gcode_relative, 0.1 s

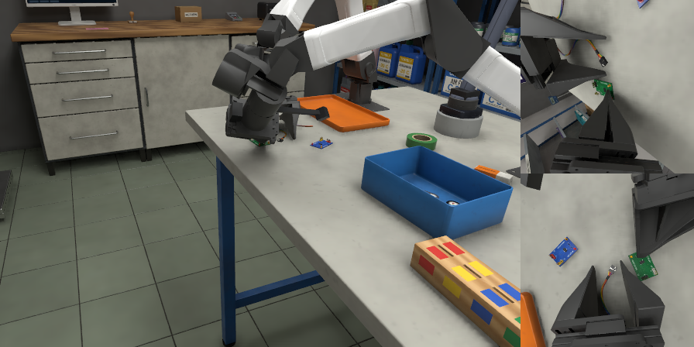R 415 -98 14, 8 53 -85, 99 -14 0, 42. L 471 -87 13, -2 -71 -70, 30 67 -68, 0. Camera 811 642 326, -38 -82 -44, -91 41 2

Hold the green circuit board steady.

T1 G91 G1 X0.0 Y0.0 Z0.0 A0.0 B0.0 C0.0 S32.4
